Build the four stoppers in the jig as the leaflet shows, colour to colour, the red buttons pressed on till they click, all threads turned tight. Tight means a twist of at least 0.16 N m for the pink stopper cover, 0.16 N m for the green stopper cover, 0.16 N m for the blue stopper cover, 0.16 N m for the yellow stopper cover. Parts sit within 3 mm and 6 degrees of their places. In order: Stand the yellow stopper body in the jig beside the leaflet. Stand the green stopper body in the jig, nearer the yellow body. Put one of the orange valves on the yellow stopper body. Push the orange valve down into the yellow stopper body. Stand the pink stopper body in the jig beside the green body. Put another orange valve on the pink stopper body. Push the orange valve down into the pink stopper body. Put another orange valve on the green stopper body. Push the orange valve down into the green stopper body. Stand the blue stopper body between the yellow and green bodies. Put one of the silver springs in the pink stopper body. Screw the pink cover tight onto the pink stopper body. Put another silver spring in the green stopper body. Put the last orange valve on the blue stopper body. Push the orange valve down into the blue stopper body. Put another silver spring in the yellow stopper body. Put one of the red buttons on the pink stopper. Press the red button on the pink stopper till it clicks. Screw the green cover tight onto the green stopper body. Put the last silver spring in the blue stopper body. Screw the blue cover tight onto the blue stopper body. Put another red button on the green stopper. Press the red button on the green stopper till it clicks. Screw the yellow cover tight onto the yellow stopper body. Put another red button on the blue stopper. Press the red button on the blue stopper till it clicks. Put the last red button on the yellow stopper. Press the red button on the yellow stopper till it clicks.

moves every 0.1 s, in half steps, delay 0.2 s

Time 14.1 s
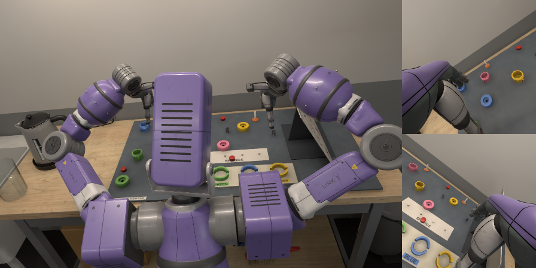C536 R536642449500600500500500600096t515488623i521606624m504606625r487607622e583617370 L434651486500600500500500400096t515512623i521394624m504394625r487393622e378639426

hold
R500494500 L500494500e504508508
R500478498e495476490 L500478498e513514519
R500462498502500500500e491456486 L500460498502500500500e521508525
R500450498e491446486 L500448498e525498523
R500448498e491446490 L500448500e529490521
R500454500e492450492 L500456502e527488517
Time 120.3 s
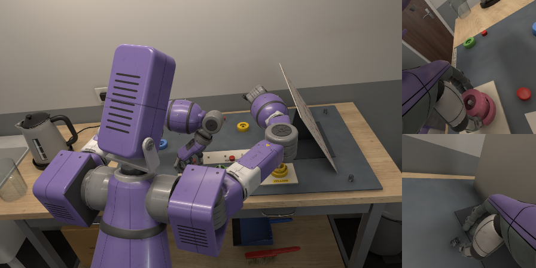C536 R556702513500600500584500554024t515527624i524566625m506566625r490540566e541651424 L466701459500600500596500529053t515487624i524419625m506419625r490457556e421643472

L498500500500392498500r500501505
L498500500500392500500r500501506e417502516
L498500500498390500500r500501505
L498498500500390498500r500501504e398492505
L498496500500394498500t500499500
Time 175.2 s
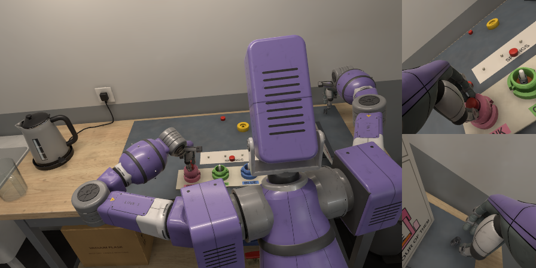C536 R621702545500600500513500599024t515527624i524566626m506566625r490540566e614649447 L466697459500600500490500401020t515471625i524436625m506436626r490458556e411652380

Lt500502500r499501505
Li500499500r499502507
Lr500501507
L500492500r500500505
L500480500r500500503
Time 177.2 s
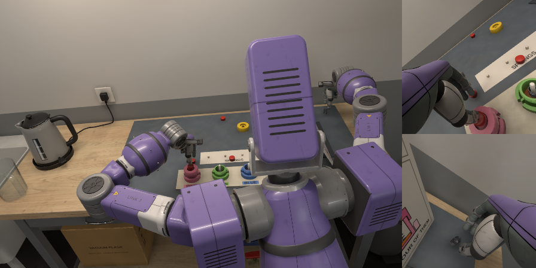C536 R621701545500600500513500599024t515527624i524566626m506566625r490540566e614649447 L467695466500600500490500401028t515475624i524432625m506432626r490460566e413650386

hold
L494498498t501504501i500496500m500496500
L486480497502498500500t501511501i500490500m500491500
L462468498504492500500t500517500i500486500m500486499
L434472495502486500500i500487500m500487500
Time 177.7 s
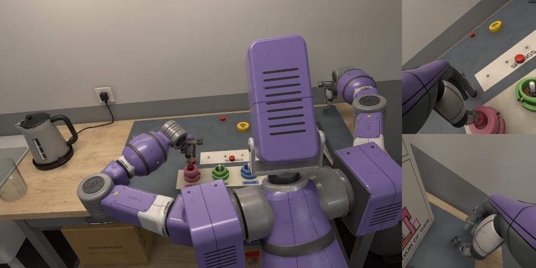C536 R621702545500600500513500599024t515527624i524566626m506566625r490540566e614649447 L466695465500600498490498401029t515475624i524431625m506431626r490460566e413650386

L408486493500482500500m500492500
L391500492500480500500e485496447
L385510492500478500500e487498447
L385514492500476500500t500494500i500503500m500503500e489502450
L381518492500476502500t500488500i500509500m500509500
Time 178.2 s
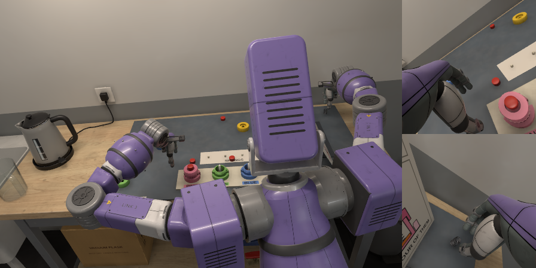C536 R621702545500600500513500599024t515527624i524566626m506566625r490540566e614649447 L447690464500600500503500400062t515492624i524415625m506415625r490460566e409649375

L383520492500476502500t500487500i500512500m500512500
L385522492502476500500t500489500i500512500m500512500
L385528492502478500500t500499500i500501500m500501500
L400528493500480502500t500495499i500502500m500503499r500500498
L416530494500484502500t500504500i500497500m500496500r500501500
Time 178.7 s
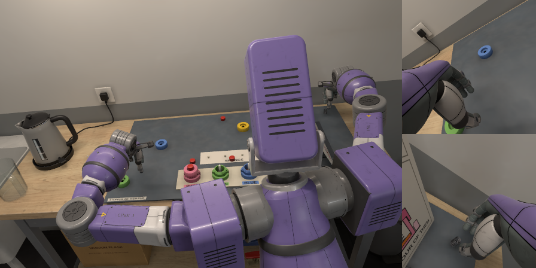C536 R621702545500600500513500599024t515527624i524566626m506566625r490540566e614649447 L415695462501600500525500403037t515479624i524427625m506427626r490460566e408650364

L438532495500488502500t500510500i500492500m500492500r500500501
L460530496500492502500t500515501i500488500m500487500r500500501
L482518499
L496506500
hold
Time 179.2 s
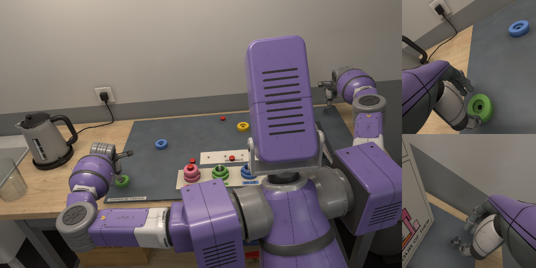C536 R621702545500600500513500599024t515527624i524566626m506566625r490540566e614649447 L395703460500600500538500407052t515486624i524419625m506419625r490460566e407652363

hold
L508504504
L514510505
R500500500500500502500 L512522503
L504530502t500498500i500503500m500503500
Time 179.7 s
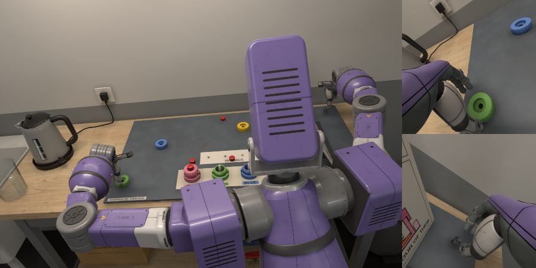C536 R621702545500600500513500599024t515527624i524566626m506566625r490540566e614649447 L394704461500600500538500408062t515492625i524415625m506415625r490460566e407653363

L500526500t500493500i500508500m500508500
L500516500t500489500i500511500m500512500
L500506500t500490500i500505500m500505500
Lt500501500i500501500m500499500
Lt500494499i499503499m500502499r500500499
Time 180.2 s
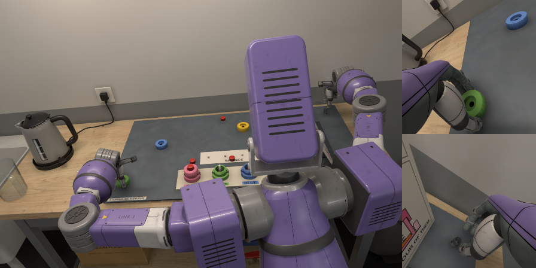C536 R621701545500600500513500599024t515527624i524566626m506566625r490540566e614649447 L396710461499600500538500408049t515486625i524422625m506422625r490460566e408654364

Lt501487498i499507499m500507498r500500497
Lt501481497i499509499m500509498
Lr500500497
L500496500t501481497i499511499m500511498r500500497
L504478500500498500500r500500497
L514458499500494500500r500500497e498482498
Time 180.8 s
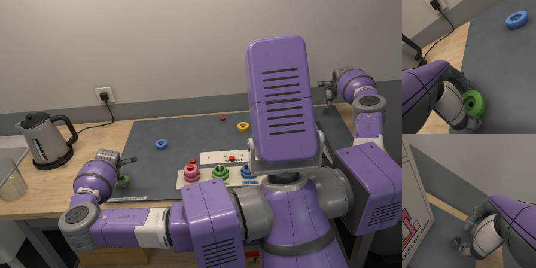C536 R621702545500600500513500599024t515527624i524566626m506566625r490540566e614649447 L396710461499600500538500408046t515485624i524424625m506423625r490460563e408654364

L536452498500488500500t502480496r500499497
L560450497500480500500
R500500500 L584456498500472500500
L600464497500466498500r500499498
L610470496500460498500
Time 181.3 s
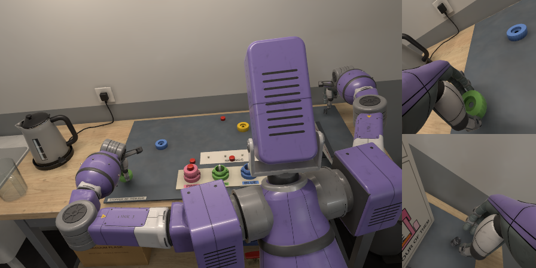C536 R621701545500600500513500599024t515527624i524566626m506566625r490540566e615649447 L403700461499600500547501412046t515485624i524424626m506423625r490459558e407651363

L614474494498458500500
L616476496498458500500r500499499
L618480496498458500500
L616484494498458500500e544486606
L620486494498456498500e558466611
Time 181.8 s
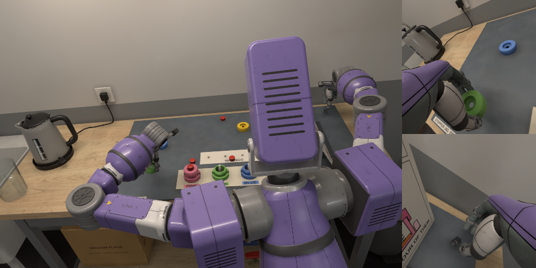C536 R621702545500600500513500599024t515527624i524566626m506566625r490540566e615649447 L433692459500600501575501434046t515485624i524424626m506423625r490458556e410649379

L618488496498458498500e570446607
L618490496498458500500e583432602
Re500500500 L620490494500456500500e599422591
L618494494500456498500e610420578
L604498495498462498500e607430559
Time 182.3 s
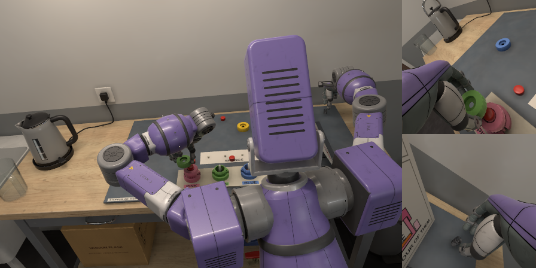C536 R621702545500600500513500599024t515527624i524566626m506566625r490540566e614649447 L464688458500600500595500469046t515485624i524424626m506423625r490457556e427639407

L592500495498468498500e600440543
L566510497500476500500e578462528
L544516498500484500500e553480517
L522514499e524490507
hold
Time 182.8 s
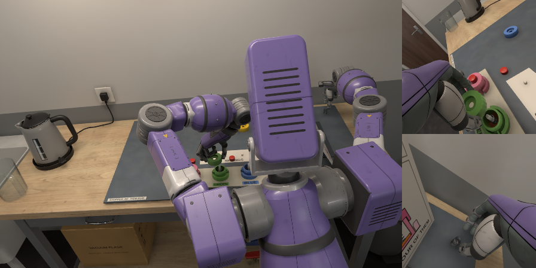C536 R621702545500600500513500599024t515527624i524566626m506566625r490540566e614649447 L490688456499600500600501501046t515485624i524424626m506423625r490457556e454621422

L500500500
hold
hold
L500504502
L500510502e504496500
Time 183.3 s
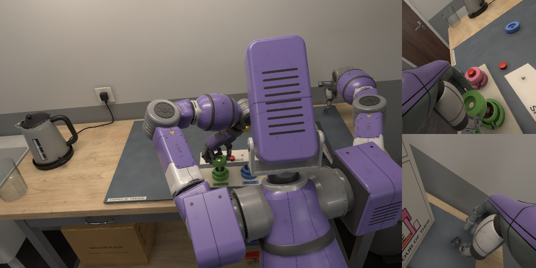C536 R621702545500600500513500599024t515527624i524566626m506566625r490540566e614649447 L493690456500600500600500504046t515485624i524424626m506423625r490457556e457620423

L500512504e506494500
L498510504e504496500
R500500500 L498510504e504500502
L500510504e506498502
L500510504e504500502
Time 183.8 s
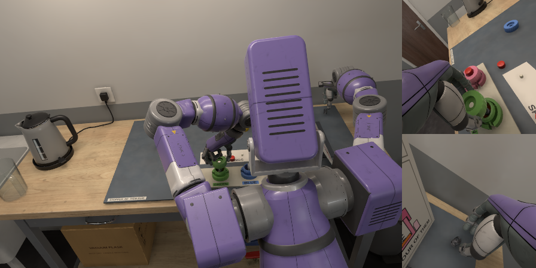C536 R621702545500600500513500599024t515527624i524566626m506566625r490540566e615649447 L493692457500600500600500504046t515485624i524424626m506423625r490457556e459620423

L500510504e502502502
L498512504e500504502
L498512502
L500510502
L500510502
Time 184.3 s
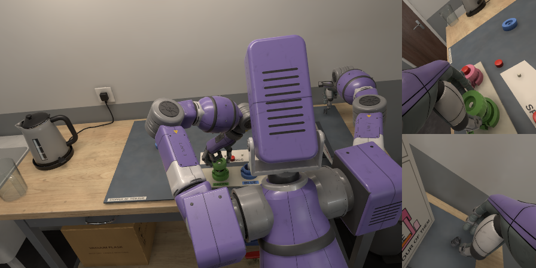C536 R621702545500600500513500599024t515527624i524566626m506566625r490540566e614649447 L493695458500600500600500504046t515485624i524424626m506423625r490457556e460620424

L500510500
L500512500
L500512500
L500512500
L500512500
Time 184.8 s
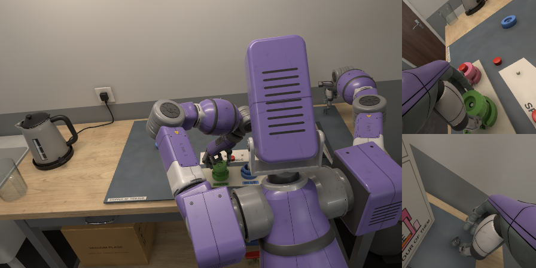C536 R621702545500600500513500599024t515527624i524566626m506566625r490540566e614649447 L493698458500600500600500504046t515485624i524424626m506423625r490457556e460622425

L500508500
L500504500
hold
hold
L500504502500544498500t503479497i499510498
L500504502500588498500t503478496i499511497m499511497e465478476
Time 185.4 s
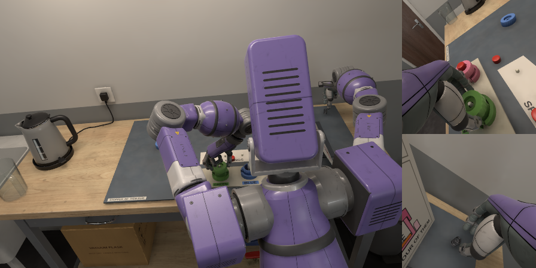C536 R621702545500600500513500599024t515527624i524566626m506566625r490540566e614649447 L493700458500600500600500504046t515485624i524425626m506424625r490457556e460623425

L500502500500608500500i499511498
L502502500500608500500t502477496
L502502502500610500500e423492452
L502504500500610498500
L502504500500610498500t500477496
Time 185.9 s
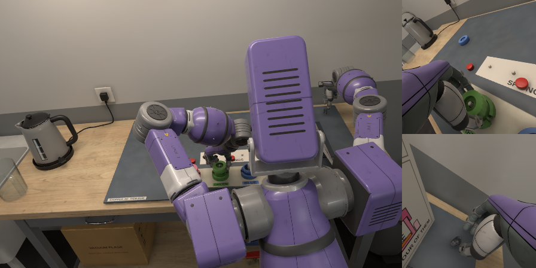C536 R621702545500600500513500599024t515527624i524566626m506566625r490540566e614649447 L493700458500600500578500438046t517485624i524425625m505424625r490457556e450620419

L502504500500606500500e412534434
L502502498500602500500
L500504498500600500500
L500504498500588500500
L500504500500574498500e487490477
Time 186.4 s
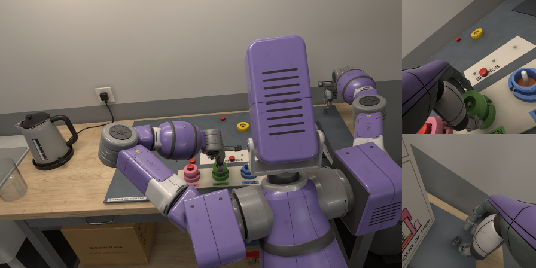C536 R621702545500600500513500599024t515527624i524566626m506566625r490540566e614649447 L494700458500600499490499401046t516485624i524425625m505424625r490457556e428624402

L500504500500566498500e491506490
L500502502500564500500t500477496m501510498e484542499
L500504502500566500500e478572503
L500504500500568498500e482578507
L500502500500574498500
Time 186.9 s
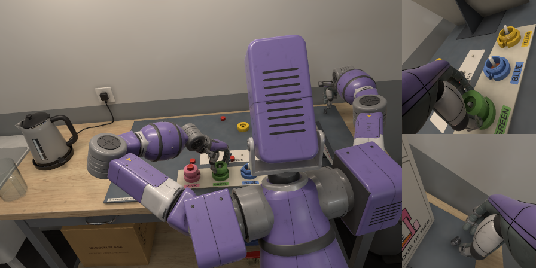C536 R621702545500600500513500599024t515527624i524566626m506566625r490540566e614649447 L494700458499600500428499430046t516486624i524425625m506425625r490457556e422628397

L500504500500584500500
L500504500500598500500
L498504500498606500500
L498504500498606500500e562520571
L500504500500608500500
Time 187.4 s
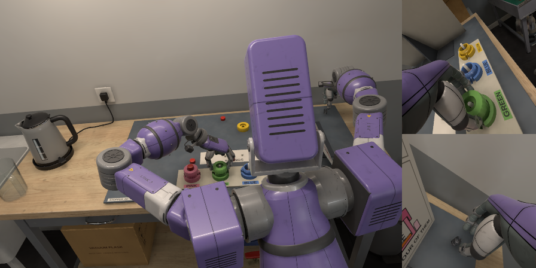C536 R621702545500600500513500599024t515527624i524566626m506566625r490540566e614649447 L494700458499600500400499498046t516486624i524425625m507424625r490457556e424644404

L500504500500608500500e573506562
L498504500500610502500
L498502500500610502500e577496550
L500504500500610502500e574478542
L500504502500608502500t499484498i499507499m500507499e570458532
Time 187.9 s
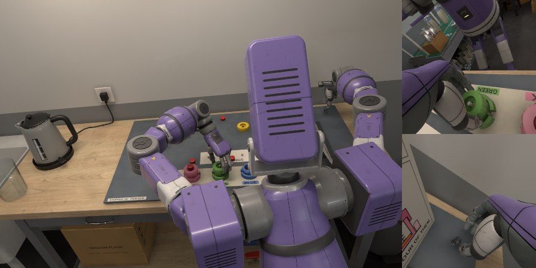C536 R621702545500600500513500599024t515527624i524566626m506566625r490540566e614649447 L493700457500600501444499583046t516485624i524425625m507424625r490457556e442647421

L500502502500610502500t500495500i500502500m500502500e563448523
L500502502500598502500t500501500i500499500m500499500e547458514
L500502502498556502500t500501500i500499500m500499500
L502500504498504500500t500502500i500498500m500498500
L502500504500450500500t499502500i500498500m500498500e490500495
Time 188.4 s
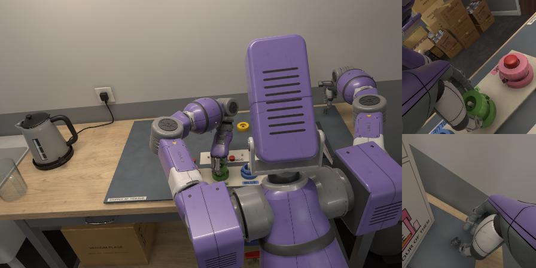C536 R621702545500600500513500599024t515527624i524566626m506566625r490540566e614649447 L493700458500600501538499593048t516487625i524424626m507423625r490457556e458637428

L500502502502410500500t499504500i500494500m500495500r500501502
L500500500502392500500t499502500i499494500m500495500r500501505e451510483
L498500500500388500500t499500500i499497500m500497500r500503506
L498498500500390498500r500502506
L498500498500392498500i500501500m500501500r500501505e421502452
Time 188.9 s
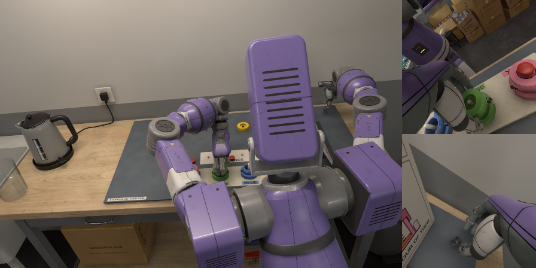C536 R621702545500600500513500599024t515527624i524566626m506566625r490540566e614649447 L494701458499600501489499599058t516491625i524417626m507417625r490458558e453638426

L500500498500390498500
L500498498500392498500r500500502e425484436
L500498498500392498500
L500500500502392500500e444466431
L500500500502398500500
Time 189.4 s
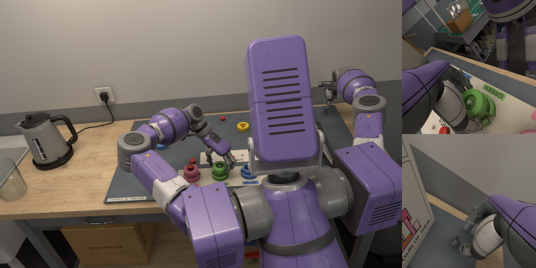C536 R621702545500600500513500599024t515527624i524566626m506566625r490540566e614649447 L493701458499600500409499541057t515490625i524417626m507417625r490460565e433638413

L500498498502408498500e481440451
L500500498502426498500
L502498498500448498500
L502500500500460500500
L500500500500462500500
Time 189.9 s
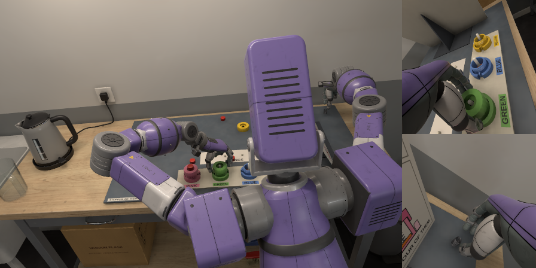C536 R621702545500600500513500599024t515527624i524566626m506566625r490540566e614649447 L493701458499600500411499455057t515490625i524417626m507417625r490460566e425625399

L500500500500464500500e546430502
L500500498500464500500e538448502
L500500498498462500500e516478499
L500500498498458500500e488514499
L502500502500456500500e468542500
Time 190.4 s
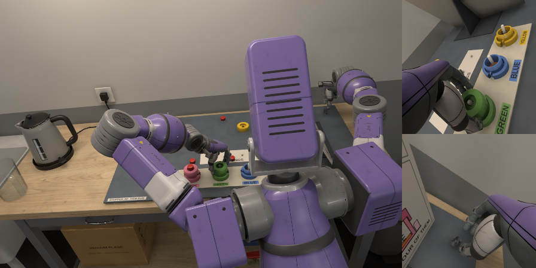C536 R621702545500600500513500599024t515527624i524566626m506566625r490540566e614649447 L493701458500600500432500426057t515490625i524417626m507417625r490460566e434609398

L500498504502454500500e470548504
L500500502502452500500e478546509
L500500500500436500500e489554525
L500500500500410500500
L500500502500396500500
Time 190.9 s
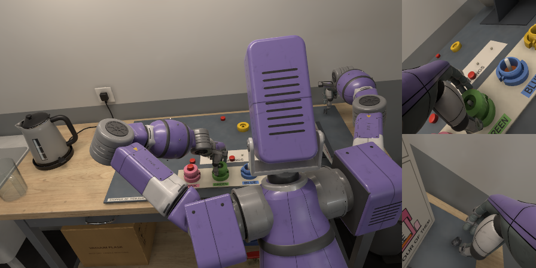C536 R621702545500600500513500599024t515527624i524566626m506566625r490540566e614649447 L493701458500600500467500405057t515490625i524417626m507417625r490460566e429618399

L502500500500390500500
L502500500500388500500e586496570
L500500500500386502500
L500502500498388502500e587498554
L500502500498388502500e578498542
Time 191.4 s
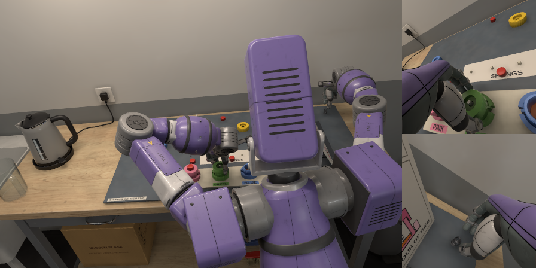C536 R621702545500600500513500599024t515527624i524566626m506566625r490540566e614649447 L494701458501600500557499418057t515490625i524417626m507417625r490460566e441622415

L500500500500388502500
L502500500500392500500
L502500500498422500500
L500502500498470500500
L500500500500494500500
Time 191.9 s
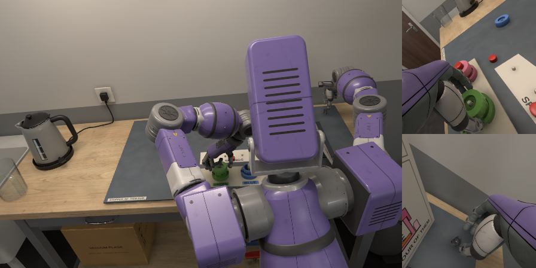C536 R621702545500600500513500599024t515527624i524566626m506566625r490540566e614649447 L494700458501600501600499508057t515490625i524417626m507417625r490460566e459626426

hold
L500500500i500501500m500501500
L500500500500504500500t500494500i500505500m500505500
L498500500500508500500t500490500m500505500e502492498
L498502500500538500500t500496500i500505500m500505500e494484492
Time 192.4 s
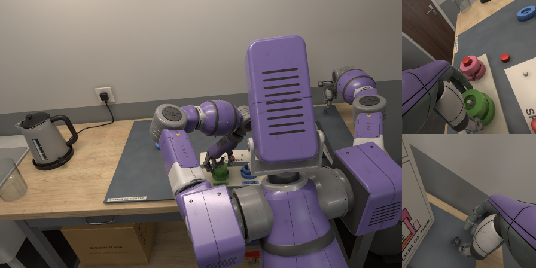C536 R621702545500600500513500599024t515527624i524566626m506566625r490540566e614649447 L494700458500600500597500522057t515490625i524417626m507417625r490460566e461627427

L500502500500580500500i500501500m500501500
L500502498500604500500t501492499i500505500m500505499r500499499
L500502498502608500500t501482497i499508499m500508498r500500497e444478465
L500500500502610500500t501478495i499511498m500511497r500500497
L500500500500610500500r500500497e423490448
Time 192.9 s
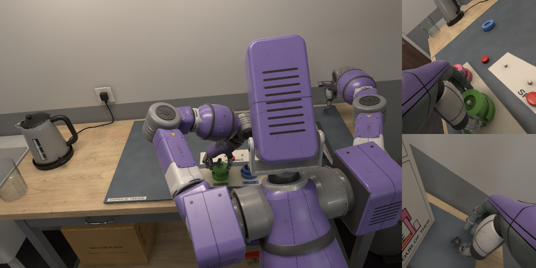C536 R621702545500600500513500599024t515527624i524566626m506566625r490540566e614649447 L493701458500600500596500471049t515485625i524421626m506421626r490460565e455623423

L498502500500608500500t501478495i499512498m500512497r500500497
L498500500500610500500r500500497e416510432
L500500500500608500500r500500497
L500500500500610500500e434510431
L498502500500596500500r500499498
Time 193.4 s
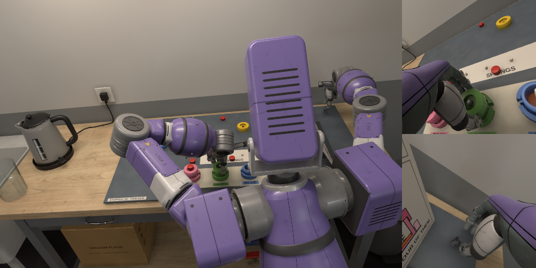C536 R621702545500600500513500599024t515527624i524566626m506566625r490540566e614649447 L493701458500600500525500403046t515484624i524423625m507423625r490460560e435622409

L498502500500574498500
L498502500498560498500e495486484
L498500502498556500500r500499499e498496494
L500500502500558500500e488528499
L500502502500558500500e476558499
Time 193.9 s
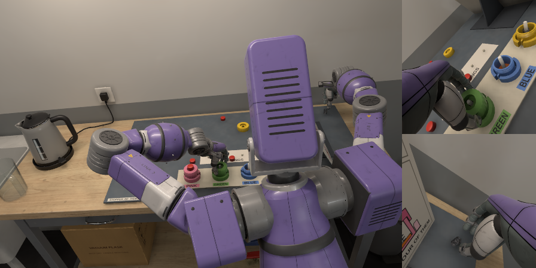C536 R621702545500600500513500599024t515527624i524566626m506566625r490540566e614649447 L493701458500600500447500416046t515483624i524422625m507422625r490459557e425622397

L500500500500560500500r500499499e478574505
L500500500500564500500e485582513
L500500500500580500500e501588528
L498502500500598500500
L500502500500606498500
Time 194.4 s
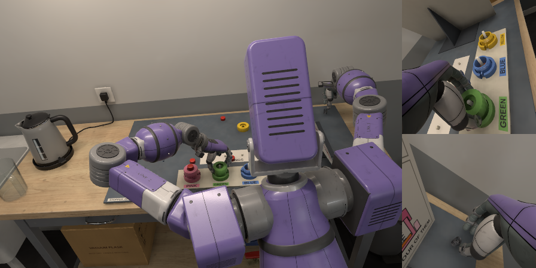C536 R621702545500600500513500599024t515527624i524566626m506566625r490540566e615649447 L493701458500600499413499450046t515484624i524423625m507423625r490457556e421636398

L502500502500610500500e560518569
L502502500502612500500
L502502500502610500500e578504570
L500502500500610502500e581488562
L500500500500612504500
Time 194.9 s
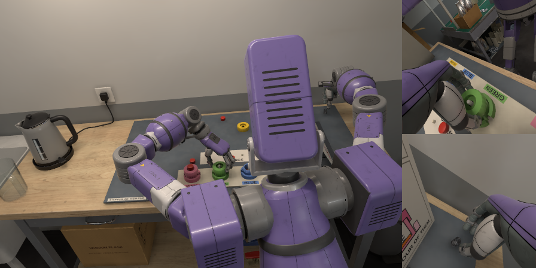C536 R621701545500600500513500599024t515527624i524566626m506566625r490540566e614649447 L493701458501600500414501550046t515484624i524423625m507423625r490457556e433648414

L500500502502612504500t500477496e578484546
L502502500502608502500t500483497i500508499m500508498e570456532
L500500500502610502500t500494500i500503500m500503500e565442525
L500500502502604504500t500501500i500499500m500499500e551456515
L498500502502562504500i499499500m500499500
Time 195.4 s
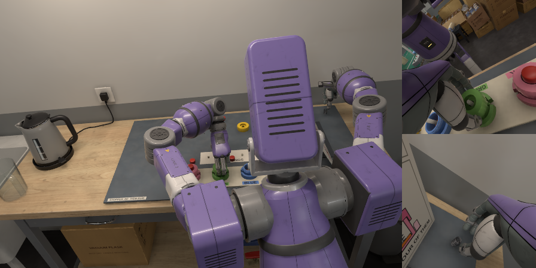C536 R621702545500600500513500599024t515527624i524566626m506566625r490540566e614649447 L494701458501600500498500600046t516484624i524423625m507423625r490457556e453643427

L498500502502512502500t499501500i499498500m500498500
L496500502500454502500t499502500i500498500m500498500
L498500500500412502500t499504500i500496500m500496500e471506489
L498500500500392502500i500497500
L498498502502390500500i500499500r500501502
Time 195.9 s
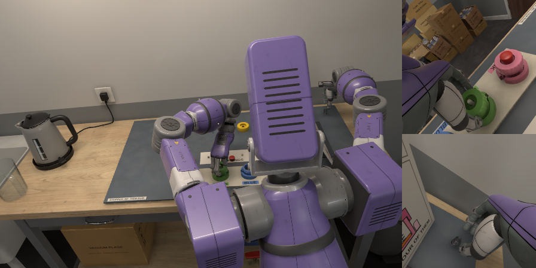C536 R621702545500600500513500599024t515527624i524566626m506566625r490540566e615649447 L494701458500600500531500595051t516486624i523420626m507420625r490457556e458639429

L498500500502392500500r500501505
L498500500500390500500r500503506e421498450
L498500500500390500500r500502506
L498500500500388500500r500501505e420484432
L498500498502388498500t500499500
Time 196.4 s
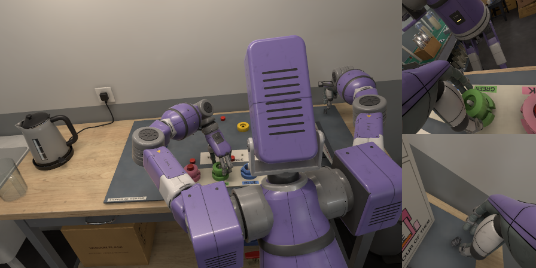C536 R621702545500600500513500599024t515527624i524566626m506566625r490540566e614649447 L493701458499600500436500576057t515490624i524417626m507417625r490459561e442641420

Re500498500 L500498498502392498500e438472427
L500498498502394500500r500500501
L500500500502404500500e477442449
L502500500502420498500
L502498498502440498500
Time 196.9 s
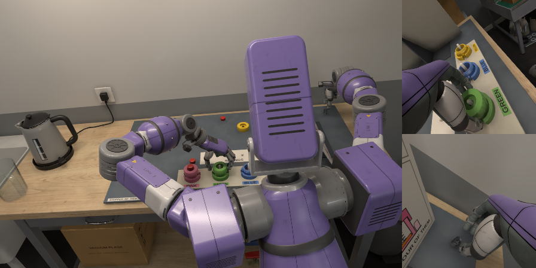C536 R621702545500600500513500599024t515527624i524566626m506566625r490540566e614649447 L493701458499600499401499484057t515489624i524417626m507417625r490460566e424634403

L502498498500454500500
L500500500500458500500
L500500500500458500500e538436502
L500500498498456500500e522466501
L502500498498452500500e492508498
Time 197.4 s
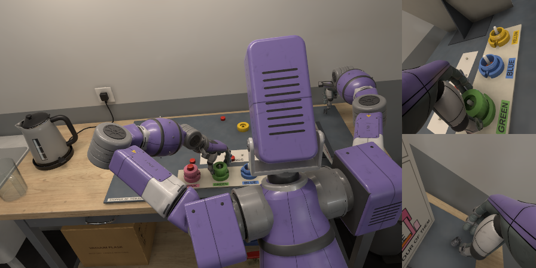C536 R621702545500600500513500599024t515527624i524566626m506566625r490540566e614649447 L493701458500600500425500433057t515489624i524417626m507417625r490460566e428617398

L500500500500450500500e476542501
L500498502502448500500e474550505
L500500502502440500500e485550517
L500500502500418500500
L500500502500400500500
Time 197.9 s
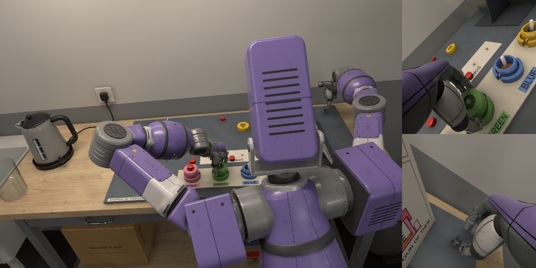C536 R621702545500600500513500599024t515527624i524566626m506566625r490540566e614649447 L493701457500600499461499408057t515489624i524417626m507417625r490460566e427619398

L502500502502392500500e570494570
L502500500500390500500
L500500500500386500500e588496568
L500500500500390502500e589496557
L502502500498390502500e585496548
